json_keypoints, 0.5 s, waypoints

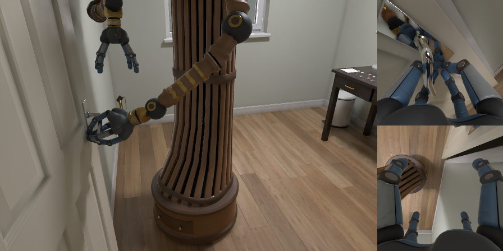R 406 -155 1138, 17 5 -99, 19 -98 -1, 195, tips 0 -110 179, 109 0 179, 0 109 179, -109 0 179. L 682 -25 946, 49 -77 -40, -86 -51 -6, 14, tips 0 16 179, 15 0 179, 2 -18 180, -15 0 179. Camera 1251 834 1460, -73 -51 -45, -56 83 -2
{"right": {"points": [386.2, -160.6, 1256.2, 385.9, -49.3, 1139.6, 426.2, -260.8, 1136.5], "thumb": [0.0, -109.6, 178.9], "index": [109.4, 0.0, 179.0], "middle": [0.0, 109.4, 179.0], "ring": [-109.4, 0.0, 179.0]}, "left": {"points": [623.7, 67.5, 994.1, 667.9, -34.1, 944.9, 696.9, -16.7, 946.9], "thumb": [0.0, 15.5, 178.6], "index": [15.0, 0.0, 178.9], "middle": [1.5, -18.0, 179.8], "ring": [-15.3, 0.1, 178.6]}}

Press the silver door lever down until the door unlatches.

{"right": {"points": [387.3, -160.1, 1256.4, 386.2, -49.2, 1139.3, 426.5, -260.8, 1136.7]}, "left": {"points": [580.9, 179.6, 1009.4, 623.4, 81.1, 954.8, 641.5, 88.0, 959.9], "thumb": [0.0, 15.0, 178.8], "index": [18.8, -0.2, 180.0], "middle": [-7.7, -9.3, 176.0], "ring": [-15.7, 0.2, 178.8]}}
